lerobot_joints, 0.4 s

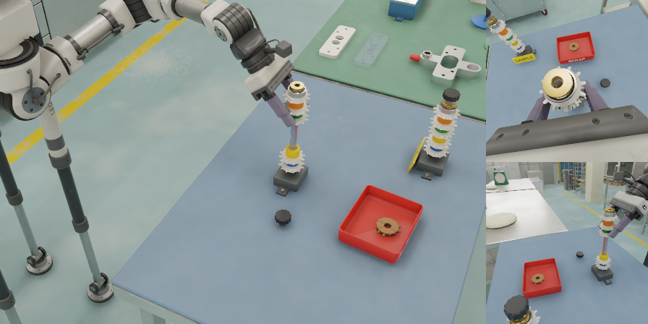R joints -80 103 75 103 92 64 -30, 812 215 197, 66 0 -75, 2 -100 1, 58. Torso joints 535. Camera 1188 -714 936, -36 66 -66, 88 47 0
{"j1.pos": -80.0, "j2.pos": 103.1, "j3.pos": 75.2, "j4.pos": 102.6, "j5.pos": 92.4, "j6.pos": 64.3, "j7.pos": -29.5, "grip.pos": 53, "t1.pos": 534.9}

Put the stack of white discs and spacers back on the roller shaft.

{"j1.pos": -80.4, "j2.pos": 101.7, "j3.pos": 76.9, "j4.pos": 104.1, "j5.pos": 94.5, "j6.pos": 62.9, "j7.pos": -30.5, "grip.pos": 44, "t1.pos": 534.9}
